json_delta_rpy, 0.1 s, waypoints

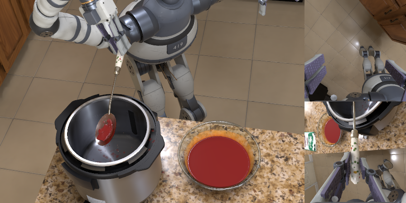R 284 -322 306, 45 14 -88, -71 -54 -45, 20. L 344 220 214, 0 0 -100, 0 -100 0, 120. Camera 1164 -701 1200, -57 30 -77, 54 84 -8

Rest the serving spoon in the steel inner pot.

{"right": {"position": {"x": 10.5, "y": -7.1, "z": 6.8}, "rotation": {"roll": 13.1, "pitch": -1.3, "yaw": -3.7}, "grip": 0.00}, "left": {"position": {"x": 0.1, "y": 0.0, "z": 0.0}}}
